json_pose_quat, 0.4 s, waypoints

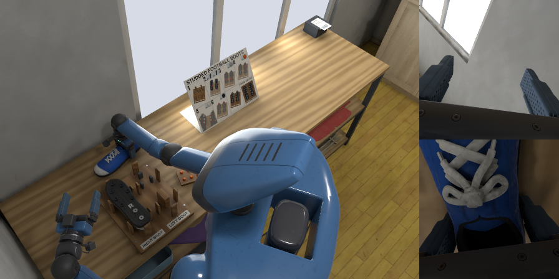R 676 -430 818, 0 -1 -100, 94 -35 0, 82. L 516 70 1289, 30 -95 6, 93 28 -25, 94. Base. Camera -26 536 2388, 17 -59 -79, -95 -32 4
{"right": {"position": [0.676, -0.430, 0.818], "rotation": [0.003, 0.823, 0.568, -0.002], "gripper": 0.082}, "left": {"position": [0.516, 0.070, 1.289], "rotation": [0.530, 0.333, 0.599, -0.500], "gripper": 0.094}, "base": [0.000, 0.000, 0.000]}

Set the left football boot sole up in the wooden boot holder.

{"right": {"position": [0.677, -0.430, 0.878], "rotation": [0.011, 0.823, 0.568, 0.005], "gripper": 0.072}}
